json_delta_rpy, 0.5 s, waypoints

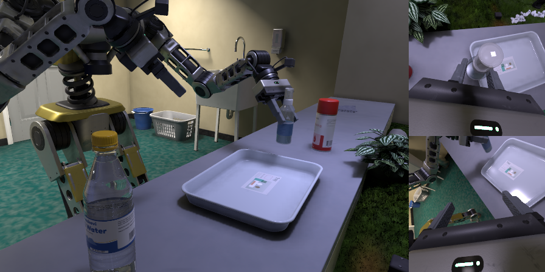R 453 -118 261, 8 78 -63, 85 -38 -36, 110. L 626 189 142, 63 -26 -73, -38 -92 0, 42. Camera 890 -602 321, -54 79 -28, 82 58 3

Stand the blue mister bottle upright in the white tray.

{"right": {"position": {"x": -0.1, "y": 0.0, "z": 0.1}, "rotation": {"roll": 0.1, "pitch": 0.0, "yaw": 0.0}}, "left": {"position": {"x": 51.8, "y": -73.6, "z": -25.0}, "rotation": {"roll": 0.1, "pitch": -0.1, "yaw": 2.0}, "grip": 0.29}}
